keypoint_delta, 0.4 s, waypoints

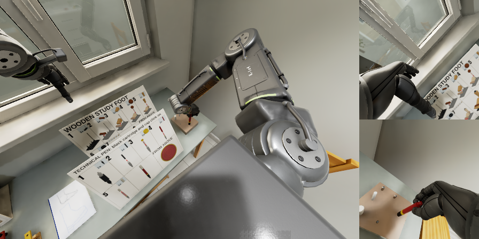R 66 569 424, 0 100 0, 80 -1 61, 5, tips 13 30 104, 20 49 106, 5 46 105, -8 36 47, -18 35 43. L -362 264 295, 0 100 0, 59 0 -81, 81, tips 13 10 103, 18 -89 104, 3 -90 105, -11 -90 102, -24 -88 86. Base. Head -36 55. Camera 706, 0 82 57, 100 0 0

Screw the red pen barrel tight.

R500501500495499496506499505t500497500i500503500m500504500r500500500l500500500 L500500500500500500500500500 B500500500
